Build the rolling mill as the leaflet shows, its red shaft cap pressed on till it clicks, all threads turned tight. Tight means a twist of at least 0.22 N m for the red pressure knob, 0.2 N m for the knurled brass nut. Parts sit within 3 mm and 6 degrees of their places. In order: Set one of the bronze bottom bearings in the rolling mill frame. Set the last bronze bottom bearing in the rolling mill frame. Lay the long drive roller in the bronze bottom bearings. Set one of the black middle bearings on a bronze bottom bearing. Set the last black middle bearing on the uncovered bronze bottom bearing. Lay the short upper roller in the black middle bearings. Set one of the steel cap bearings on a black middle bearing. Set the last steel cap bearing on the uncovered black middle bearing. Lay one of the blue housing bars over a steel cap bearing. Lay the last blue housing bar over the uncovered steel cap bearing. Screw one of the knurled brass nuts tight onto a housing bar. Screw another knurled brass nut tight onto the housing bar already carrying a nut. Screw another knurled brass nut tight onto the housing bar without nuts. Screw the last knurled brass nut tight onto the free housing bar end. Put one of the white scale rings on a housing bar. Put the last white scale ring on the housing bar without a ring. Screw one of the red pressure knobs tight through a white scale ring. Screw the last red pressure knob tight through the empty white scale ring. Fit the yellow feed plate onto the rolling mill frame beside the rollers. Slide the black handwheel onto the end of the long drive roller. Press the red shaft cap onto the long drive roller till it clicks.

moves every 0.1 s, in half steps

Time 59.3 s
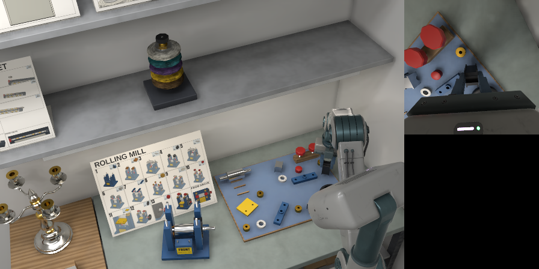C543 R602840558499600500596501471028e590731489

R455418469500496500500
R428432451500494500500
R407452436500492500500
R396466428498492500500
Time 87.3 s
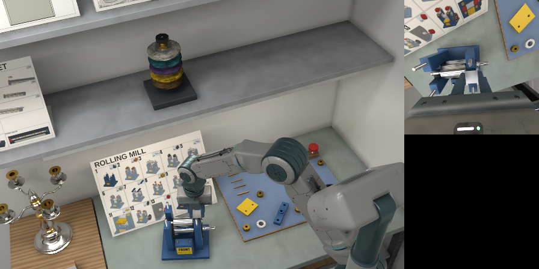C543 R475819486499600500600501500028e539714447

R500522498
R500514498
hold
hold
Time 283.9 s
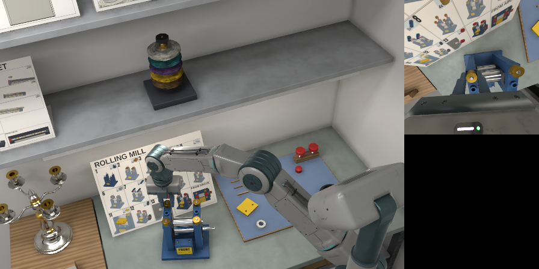C543 R449814496499600499599501485024e524732455

R500500500500626498500
R500500500500626498500
R500500500500626498500
R500500500500628500500e489500482
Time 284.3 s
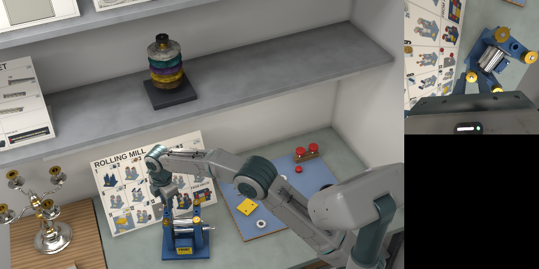C543 R449814495500600500552500415026e521733450

R502500500500602500500
R502500500500556500500
hold
R500500500
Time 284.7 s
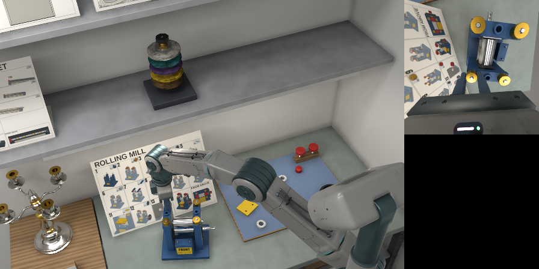C543 R449814496499600500519500402024e520733449

hold
R500500500500508500500
R502500500500540500500
R502500500500572500500
R502500500500560500500
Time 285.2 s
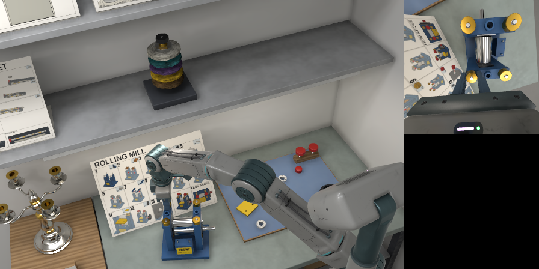C543 R449814496499600499495499400025e519733447

R500500500
R500500500500506500500
hold
hold
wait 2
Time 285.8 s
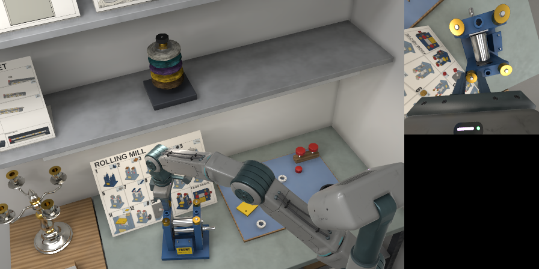C543 R449814496499600500484499401025e519733447

R500500500500502500510
R500500500500502500508
hold
hold
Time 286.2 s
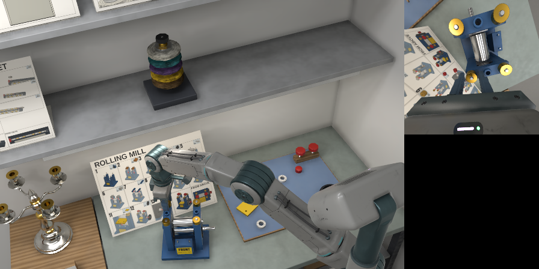C543 R449814496499600500483499401033e519733447

R500492500
R500476500
R504464501
R514462501
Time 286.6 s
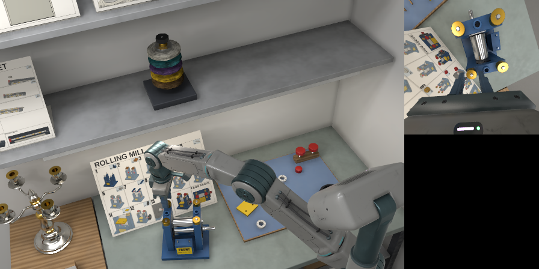C543 R449810496499600500483500401033e519732446

R537472499
R566486499
R596496499500498500500
R616502501500492500500
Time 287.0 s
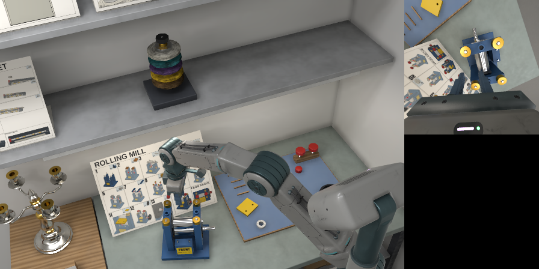C543 R461807496499600500484500401033e527722444

R626506501500480500503
R626514501500462500500
R614520503500446498503
R595526503500434498500
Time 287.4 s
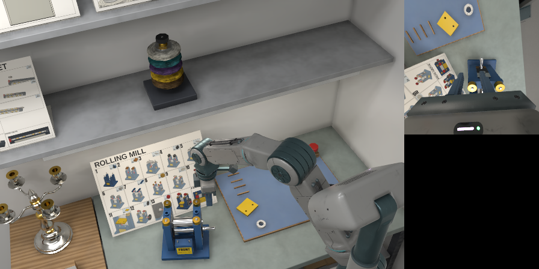C543 R485810496499600500507500400037e542710442

R583530504498426498500
R579530504498424500500
R579530504500424500504
R579530504500424500500
